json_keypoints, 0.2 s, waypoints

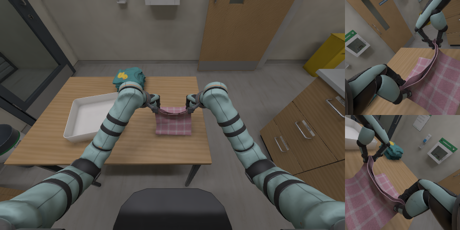R 501 -74 931, -3 13 -99, 95 30 1, 0, tips 13 28 104, 18 38 104, 3 36 105. L 501 71 931, -3 -13 -99, -95 31 -1, 0, tips 14 -27 104, 18 -38 104, 4 -35 104. Base. Head 0 48. Camera 116 0 1401, 60 0 -80, 0 -100 0
{"right": {"points": [504.2, -89.7, 1050.1, 491.1, -77.4, 931.1, 510.2, -71.3, 931.3], "thumb": [13.4, 27.7, 103.6], "index": [18.0, 38.2, 104.2], "middle": [3.3, 36.2, 104.6]}, "left": {"points": [505.2, 85.8, 1050.2, 491.7, 73.9, 931.1, 510.7, 67.6, 931.3], "thumb": [13.9, -26.7, 103.8], "index": [17.9, -38.0, 104.1], "middle": [3.6, -35.5, 104.4]}, "base": [0.0, 0.0, 0.000], "head": [0.001, 0.836]}

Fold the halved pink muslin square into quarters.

{"right": {"points": [518.3, -88.7, 1040.7, 502.3, -77.6, 921.8, 521.3, -71.3, 921.5], "thumb": [17.4, 60.7, 86.6], "index": [14.3, 16.5, 90.8], "middle": [4.8, 26.9, 98.1]}, "left": {"points": [518.9, 84.9, 1040.3, 503.1, 74.1, 921.4, 522.0, 67.7, 921.2], "thumb": [16.8, -59.7, 87.4], "index": [14.2, -15.8, 90.0], "middle": [5.0, -25.8, 98.0]}, "base": [0.2, 0.0, 0.000]}
